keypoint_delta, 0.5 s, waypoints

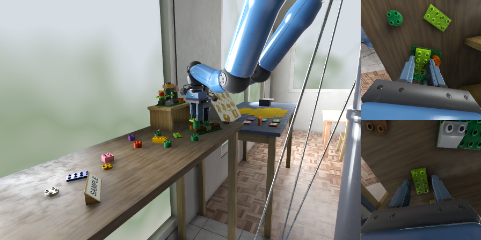R 122 269 1226, 0 100 0, -64 0 -77, 50. L 69 210 1014, 0 100 0, -59 0 81, 31. Base. Camera 1198, -1 21 98, 100 4 0

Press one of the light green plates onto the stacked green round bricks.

R501505500474500469525499530 L500500500489500514511500484 B500500500
